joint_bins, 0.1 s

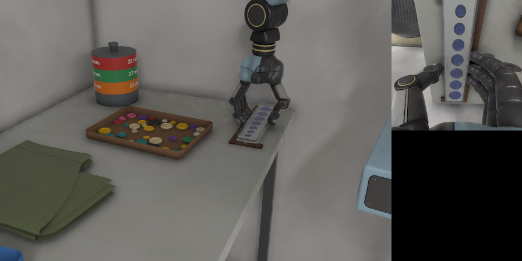R joints 29 25 8 131 -10 24 -22, 509 -182 31, 1 -2 -100, 99 16 1, 49, tips 0 -38 176, 30 34 178, 0 34 178, -30 34 178. Torso joints 436. Base. Camera 108 836 479, 46 -78 -42, -86 -51 0

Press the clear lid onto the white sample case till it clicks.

128 129 128 128 128 127 128 56 128 134 126 128 125 128 128 125 127 128 125 127 128 128 128 128
